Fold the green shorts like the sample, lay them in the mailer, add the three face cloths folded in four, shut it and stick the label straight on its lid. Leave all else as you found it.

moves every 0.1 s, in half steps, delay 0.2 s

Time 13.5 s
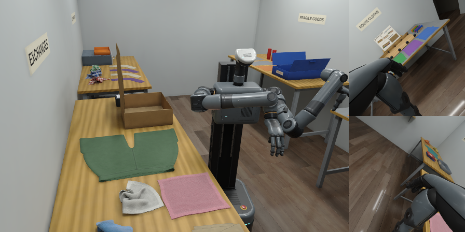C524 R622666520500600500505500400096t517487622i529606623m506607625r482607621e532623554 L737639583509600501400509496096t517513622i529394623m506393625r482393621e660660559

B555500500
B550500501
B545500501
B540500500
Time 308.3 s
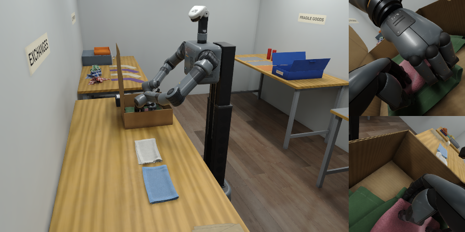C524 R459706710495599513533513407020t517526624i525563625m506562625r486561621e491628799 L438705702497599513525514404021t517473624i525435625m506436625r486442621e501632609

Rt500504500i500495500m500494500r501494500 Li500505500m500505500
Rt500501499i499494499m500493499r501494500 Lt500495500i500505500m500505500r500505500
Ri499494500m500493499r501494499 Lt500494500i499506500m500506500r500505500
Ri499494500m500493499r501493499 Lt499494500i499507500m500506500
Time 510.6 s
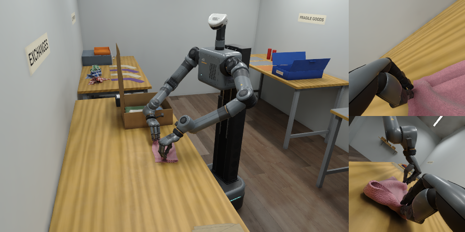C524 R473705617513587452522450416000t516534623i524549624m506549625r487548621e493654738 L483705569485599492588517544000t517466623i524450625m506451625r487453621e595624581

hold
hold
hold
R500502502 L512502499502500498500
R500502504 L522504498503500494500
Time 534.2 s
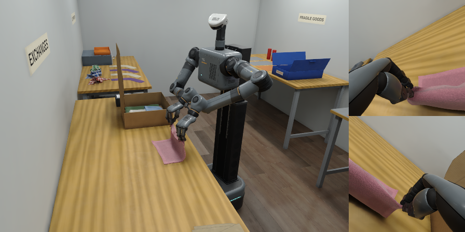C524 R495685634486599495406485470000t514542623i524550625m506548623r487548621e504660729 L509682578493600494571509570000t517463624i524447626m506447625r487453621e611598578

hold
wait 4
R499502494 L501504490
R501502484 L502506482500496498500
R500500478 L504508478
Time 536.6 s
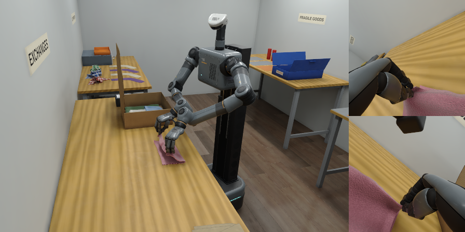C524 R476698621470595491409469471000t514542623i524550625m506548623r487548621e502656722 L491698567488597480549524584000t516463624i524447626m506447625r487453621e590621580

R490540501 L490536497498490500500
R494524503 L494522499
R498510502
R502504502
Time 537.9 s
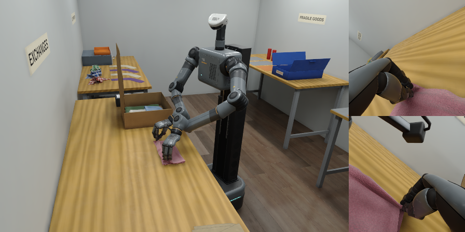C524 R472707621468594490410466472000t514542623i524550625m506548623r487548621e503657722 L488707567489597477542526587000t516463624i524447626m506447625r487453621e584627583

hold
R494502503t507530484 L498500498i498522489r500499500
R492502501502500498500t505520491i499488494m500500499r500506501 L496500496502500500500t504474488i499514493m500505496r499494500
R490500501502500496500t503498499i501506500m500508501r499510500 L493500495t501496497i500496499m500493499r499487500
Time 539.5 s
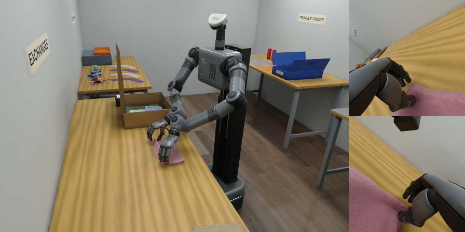C524 R468708621474596491408472471030t517523624i526570625m506570625r485570621e501655721 L486707565491598481542521588030t517477623i526430624m506430625r485430621e582626583

R484462497505482487500t500490500i501510500m500510500r499510500 L486462481511524493500t500510500i501490500m500489500r499490500
R505464506503474492500 L497466492509532493500
R515466511505472493500 L504466496507536493500
R517466512505472493500 L504466496508536495500e519456486
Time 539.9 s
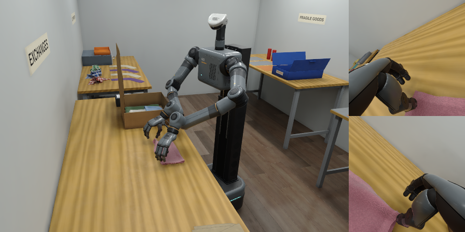C524 R465701620483598492411481458049t517514624i527580625m506580625r484580621e496653725 L483700561494599491558511581049t516486623i527420625m506420625r484420621e585619580

R515468511503472494500 L502468496508534495500r500499500e515456489
R513470509503472494500 L499470494507534493500e509458491
R513468509505472493500 L500470496507534491500
R515468511505472493500 L502470496505534493500
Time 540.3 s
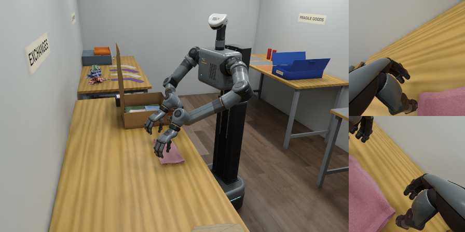C524 R469694623489599493422487439051t517513624i527581625m506581625r484581621e490650732 L484693561497600497578504562051t516487623i527419624m506419625r484419621e589610577

R517480508503472494500 L500480502504534498500
R520490504504472498500 L499490508502534500500
R522494502504472500500e483482514 L497494510500534500500
R522496504502472498500 L499496510500534500500
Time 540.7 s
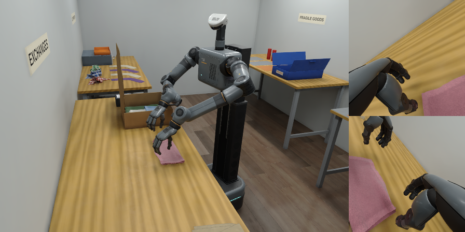C524 R473689624494600494436492423051t517513624i527581625m506581625r484581621e487647736 L484689561499600500592500540052t516487623i527419624m506419625r484419621e589603577

R522498504502472498500 L499496510500534498500
R522496504504472498500 L499496512500534498500
R520496504504472500500 L499494512500534500500
R522496504502472500500 L499496512500534500500
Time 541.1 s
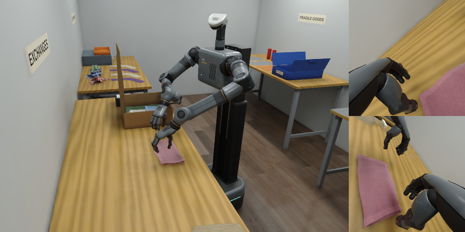C524 R478688625497600495454494411051t517513624i527581625m506581625r484581621e483644739 L483688563500600500599500515052t516487623i527419624m506419625r484419621e588599577

R522496504502472498500e494494505 L499496512500534500500e482482502
R522496504504472498500e484478503 L499496512500534500500
R522496504504474500500 L499494512500534498500
R520494502502474500500 L499496514500536498500
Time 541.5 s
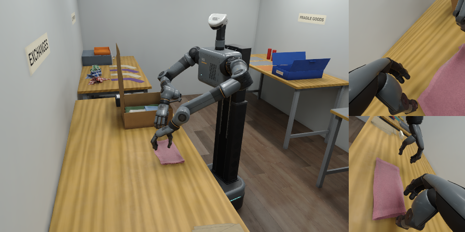C524 R483687626498600497475497403051t517513624i527581625m506581625r484581621e481640740 L483687566499600500599501489052t516487623i527419624m506419625r484419621e585596577

R522496502502472498500 L499496512500536500500
R522496504504472498500 L499496510500534500500
R522494504504472498500 L497496512500534500500
R520496504502474500500 L497496512502532500500
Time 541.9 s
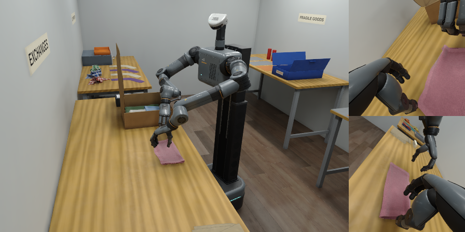C524 R488686626499600499496499400051t517513624i527581625m506581625r484581621e478636740 L483686568500600500593500464052t516487623i527419624m506419625r484419621e583600577

R512498503500484500500 L499496506500520500500
hold
R500498500
hold
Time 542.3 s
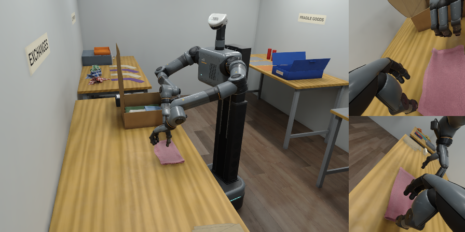C524 R491686627500600499508499400051t517513624i527581625m506581625r484581621e476633739 L482686570499600500586500450052t516487623i527419624m506419625r484419621e581602578

hold
hold
R506506481502496500500 L499506512500514500500
R515512462502494500500 L498512524500528500500
R516514454500492500500 L496514526500532500500
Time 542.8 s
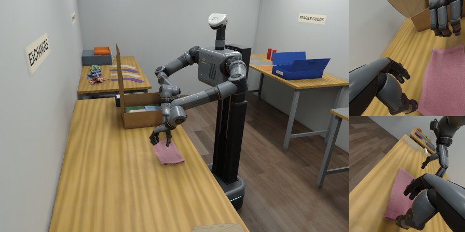C524 R491686626500600500508500400051t517513624i527581625m506581625r484581621e476633737 L483686570500600500586500449052t516487623i527419624m506419625r484419621e580603578

R516514454498492500500 L496514524500532500500e472512507
R516512454498494500500 L497514528500532500500
R516512456500494500500 L495512529500532500500
R516512456500492500500 L496512526500530498500
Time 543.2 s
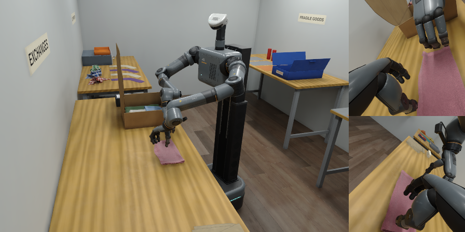C524 R495689616500600500514500401051t517513624i527581625m506581625r484581621e479634727 L482689576499600500571500429052t516487623i527419624m506419625r484419621e575606579

R514512457500492500500 L497512528500530498500
R516514456500494502500 L496514526500532500500
R516514456498494502500 L496516526500532500500
R515524462498494500500 L496524524500528500500
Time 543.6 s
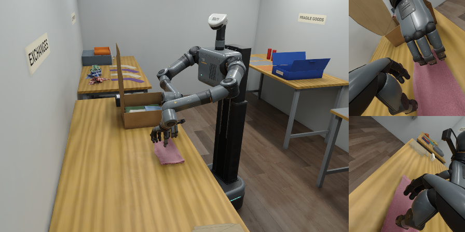C524 R498692606500600501520501402051t517513624i527581625m506581625r484581621e483633716 L481692582500600500552500414052t516487623i527419624m506419625r484419621e569610582

R511532467498496500500 L496534522500524500500
R509536469500496500500 L498540522500522500500
R509536471500496500500 L498536520500520500500
R506522483 L499522512500512500500
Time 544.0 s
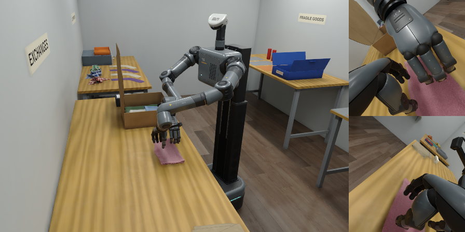C524 R501698598500600500524500403051t517513624i527581625m506581625r484581621e489634707 L480698587500600500533500406052t516487623i527419624m506419625r484419621e563616586

hold
R500500502
hold
hold
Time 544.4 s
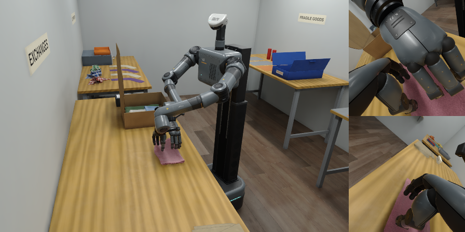C524 R502702595500600500525500403051t517513624i527581625m506581625r484581621e491635704 L480702590500600500526500403052t516487623i527419624m506419625r484419621e560618587

hold
R500500498
hold
hold
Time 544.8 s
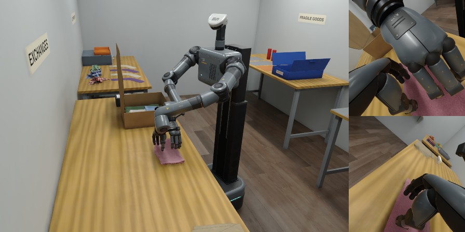C524 R502702595500600500525500403051t517513624i527581625m506581625r484581621e492635704 L480702590500600500526500403052t516487623i527419624m506419625r484419621e560618587

hold
R500512500e502496496 L500512500e490500505
R500526500 L500526500
R500530500 L500530500
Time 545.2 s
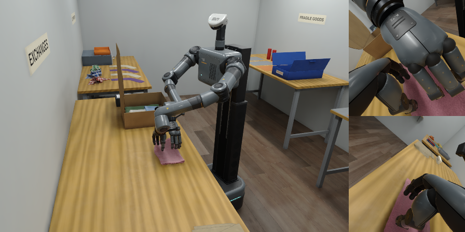C524 R502703595500600500525500403051t517513624i527581625m506581625r484581621e492634704 L480703590500600500526500403052t516487623i527419624m506419625r484419621e560618588

R500530500 L500528500
R500522500 L500522502
R500516500 L500516502
R500512500 L500514500
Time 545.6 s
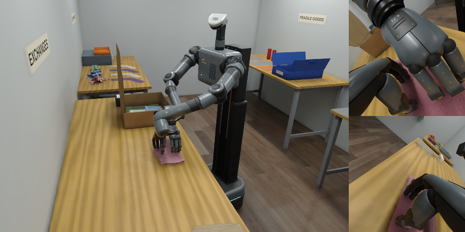C524 R502709594500600500525500403051t517513624i527581625m506581625r484581621e494636703 L480709590500600500526500403052t516487623i527419624m506419625r484419621e558621590

R500512500 L500512500
L500510500
Rm500501500
Lt501500500
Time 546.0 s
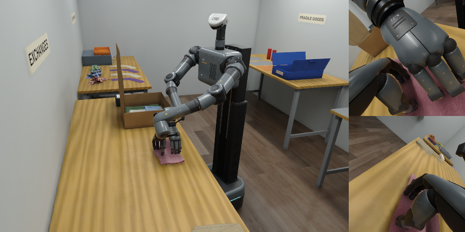C524 R502710594500600500525500403051t517513624i527580625m506581624r484581621e495637702 L480710590499600500526500403052t516487623i527420624m506419624r484419621e556622591

Ri500501500
R500508500500498500500t500503500i500498500m500498500r500497500 Lt501497500i500502500m500502500r500503500
Rt500505500i500495500m500495500r500495500 Lt500495500i500505500m500505500r500505500
Rr500495500 Lr500505500
Rt500505500i500495500m500496500r500495500 L502508498t500495500i500505500m500504500r500505500
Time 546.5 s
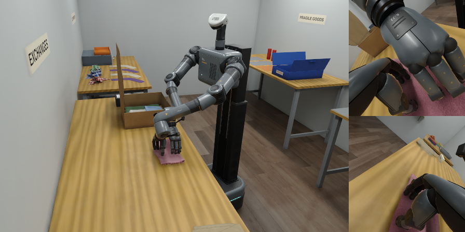C524 R502711594500600500526500403050t517513624i526579625m506579624r485578621e495637702 L480710590499600500526500403049t517487623i526421624m506421624r485421621e556622591

R498508500t500505500i500495500m500496500r500495500 Lt500495500i500505500m500504500r500505500
Ri500495500m500496500r500495500 Lm500504500r500506500
Rt500505500i500495500m500496501r500495500 Lt500496500i500504500m500504500r500506500
Rt500505500i500495500m500496501r500495500 Lt500496500i500504500m500504500r500506500
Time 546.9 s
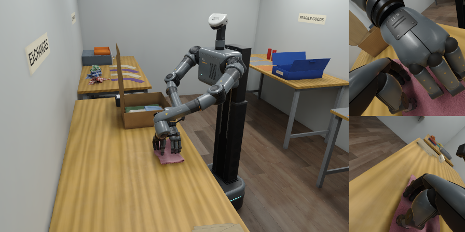C524 R502711594500600500526500403042t516515624i526573625m506574624r485572621e495637702 L480710590499600500526500403041t516483623i526426625m506425624r485428621e557622591

Rt501506500i500495500m500495500r500495500 Lt500495500i500504500m500504500r501506500
Rt501506500i500495500m500495500r500494500 Li500505500m500504500r501506500
Rt501507500i500495500m500495500r501494500 Lt501495500i500505500m500504501r501506500
Rt500507500i500495500m500495500r501494500 Lt501495500i500505500m500504501r501506500
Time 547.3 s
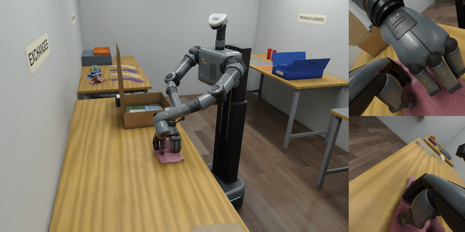C524 R502710594500600500526500403034t516518624i525568625m506569625r486566621e495636702 L480710590499600500526500403034t516480624i526429625m506430624r486436621e557622591

Rt500507500i499495500m500495500r501494500 Lt500495500i500505500m500504500r501506500
Rt500508499i499494500m500495500r501494500 Lt500494500i500505500m500505500r501506500
Rt501508499i499494500m500495500r501494500 Lt500494500i499505500m500505500r501506499
Rt501508499i499493499m500495500r501494499 Lt500494500i499506500m500505500r501506499
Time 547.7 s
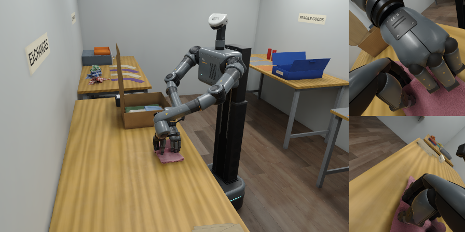C524 R502710594500600500526500403023t516523624i525562625m506563625r486559621e495636702 L480710590499600500526500403025t517476624i525434625m506434624r487443621e557622591

Ri499493500m500495500r501494499 Lt500493500i499506500m500505500r501506500
Rt501504500i499494500m500495500r501494500 Lt500493500i499507500m500505500
Rt501501500i499493500m500495500r500495500 Lt500492499i499508499m500505500r500504500
Ri499491499m500495500r500495499 Lt500497499i499509499m500506500
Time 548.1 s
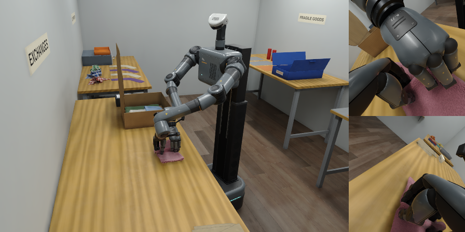C524 R502710594500600499526500403014t516527624i524556626m506558625r487552621e495636702 L480710590499600500526500403016t516471624i525439626m506439625r487450621e557622591

R498510502m500494500 L500510498i500504499m500506500
Rm500494499 Lm500506499
Ri500497499m500494499 L500510496m500507499
Rt501512498i500494498m500497499 Lt501490498i499507498m500503498r500499500
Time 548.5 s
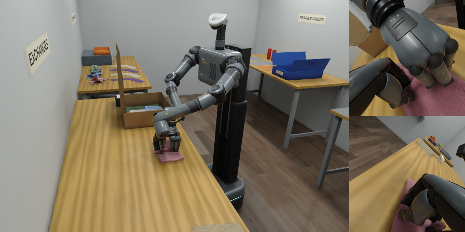C524 R502710594499600499526499403011t516524624i524551625m506553625r487549621e495636702 L480710590499600500526500403011t516471624i524443626m506444625r487453621e557622591

Rt503526493i499487495m500494497r500499500 Lt502477493i499514495m500506497
Rt505538486i498480490m500491494 Lt504466486i498521491m500509495
Rt506540483i498478489m500490494 Lt505465484i498521490m500511494
Rm500489495 Lr500501500
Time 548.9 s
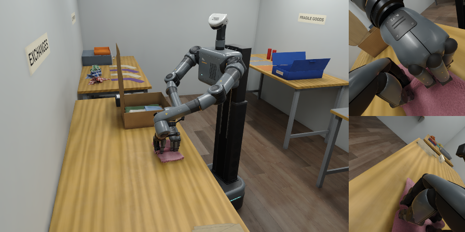C524 R501710594499600500526500403005t514528624i524548624m506551624r487549622e495636702 L480710590499600500526500403004t516466623i524446625m506445625r487452621e557622591

Rt507537484i498480490
Rt507538484 Li498521491m500512495
Rm500488494 Li498521490
R500506502 L502504496t505466484
R500488502t507539484 L502486496i498522490m500513494
R502468502 L500466496
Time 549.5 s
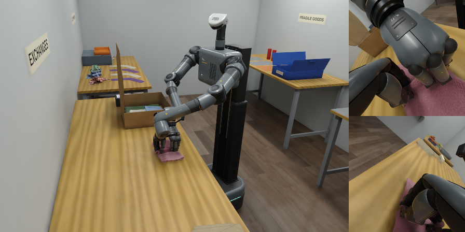C524 R501710594499600499526500403003t514530624i523547624m506551625r487549622e495636702 L480710590499600500526500403003t516466623i524447625m506446625r487452621e557622591

R502452502m500487494 L500450498t505465484
R502446502t507539483 L500446500i498522490e512466481
R504448504 L500444500
R502448504 L498444500t505464483i498523489m500514493
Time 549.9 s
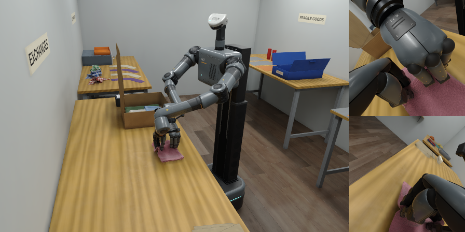C524 R501701595500600500526500403002t514530624i524548624m506551626r487550622e491634704 L480701590500600500526500403002t516466623i524448625m506446626r487452621e560617587

R503438508498500498500 L498434504
R505428514496500498500e468476523 L501424510
R504422518496502498500 L501418514
R506420518494500497500m500486493 L501416514
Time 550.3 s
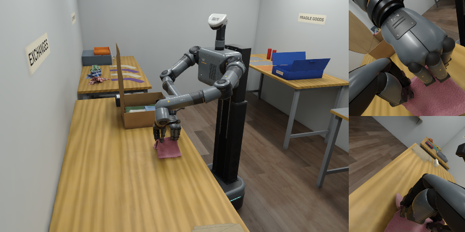C524 R502688596500600498526498403002t514530624i524548624m506551626r487550622e485630708 L481688591500600500526500403002t516466624i524448625m506446626r487452621e565609583

R506422518494500497500 L501418512e515458489
R503428516496500498500 L499422510e511458493
R503456510 L499452506
R504484504 L498482502
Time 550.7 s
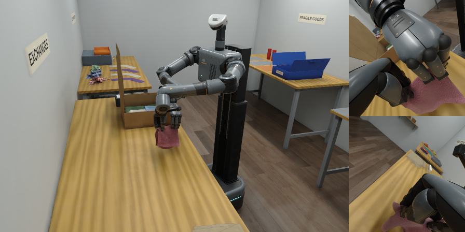C524 R502671599501600493525493404002t514530624i524548624m506550626r487550622e480625714 L481670594500600500526500403002t516466624i524448625m506446626r487452621e569601580

hold
hold
hold
hold
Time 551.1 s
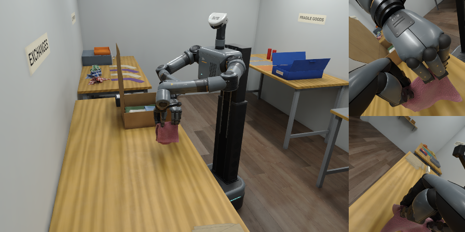C524 R503668600501600493526493404002t514530624i524548624m506550626r487550622e480624714 L481668594500600500526500403002t516466624i524448625m506446626r487452621e569600580

hold
hold
R502502500
hold
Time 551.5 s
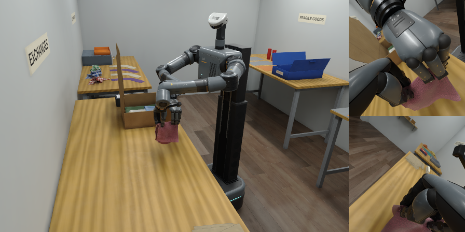C524 R503668600501600493526493404002t514530624i524548624m506550626r487550622e480624714 L481668594500600500526500403002t516466624i524448625m506446626r487452621e569600580

L498498498
hold
hold
hold
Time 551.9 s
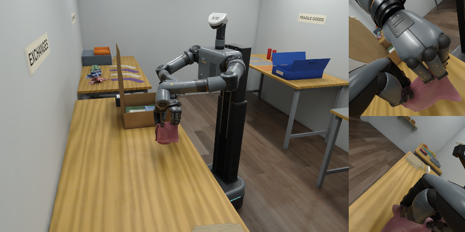C524 R502668600501600493526493404002t514530624i524548624m506550626r487550622e480624714 L481668594500600500526500403002t516466624i524448625m506446626r487452621e569600580

hold
hold
hold
hold
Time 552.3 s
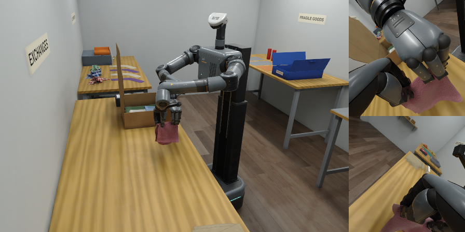C524 R502668600501600493526493404002t514530624i524548624m506550626r487550622e480624714 L481668594500600500526500403002t516466624i524448625m506446626r487452621e569600580

hold
hold
hold
hold
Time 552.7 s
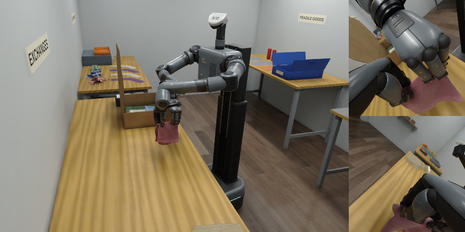C524 R502668600501600493526493404002t514530624i524548624m506550626r487550622e480624714 L481668594500600500526500403002t516466624i524448625m506446626r487452621e569600580

hold
hold
hold
hold
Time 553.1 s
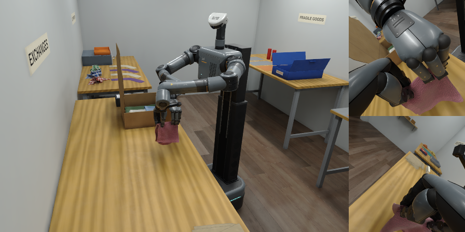C524 R502668600501600493526493404002t514530624i524548624m506550626r487550622e480624714 L481668594500600500526500403002t516466624i524448625m506446626r487452621e569600580

hold
hold
hold
hold
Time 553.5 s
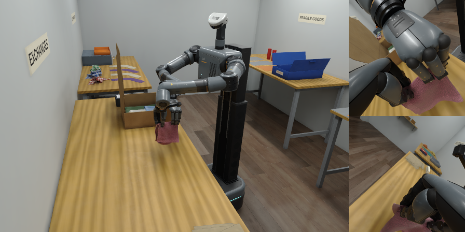C524 R502668600501600493526493404002t514530624i524548624m506550626r487550622e480624714 L481668594500600500526500403002t516466624i524448625m506446626r487452621e569600580

R506486526498492498500 L504482518500494500500
R509470551498486498500 L509466537500486500500
R510462563498484498500 L512458547498482500500
R512462565498482498500 L513458551498482500500
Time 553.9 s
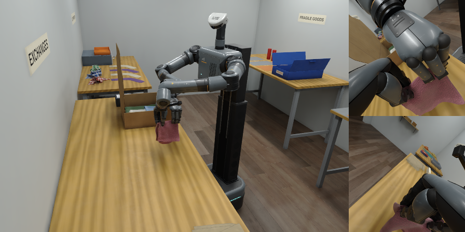C524 R503665605502600492531492405002t514530624i524548624m506550626r487550622e477623719 L482665598500600501531501405002t516466624i524448625m506446626r487452621e573598579

R510464561498482498500 L512458547500482502500
R508464560500482496500 L512460543500482502500
R509464557500482496500 L512462541500482500500
R510464559498482498500 L512460543500482500500
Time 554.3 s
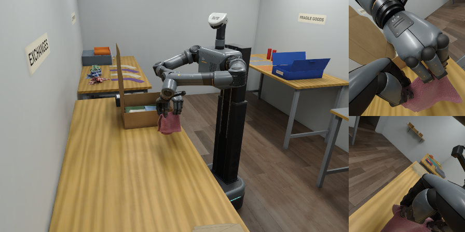C524 R505657618504599490543489410002t514530624i524548624m506550626r487550622e472621730 L486657609500600500543500410002t516466624i524448625m506446626r487452621e580592578

R510464561498482498500 L512458545500482500500e524468500
R510462561500482498500 L512460547500482502500e520466502
R510462561500484498500 L512460545500482502500e522472502
R509466555500484498500 L512462539500484500500
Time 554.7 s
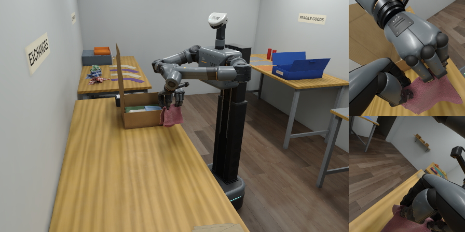C524 R507648631506599489555487417002t514530624i524548624m506550626r487550622e470618741 L489648619500600500555500416002t515466623i524448625m506446626r487452621e585585578

R507480535500490498500 L506474522500490500500
L501492506
hold
hold
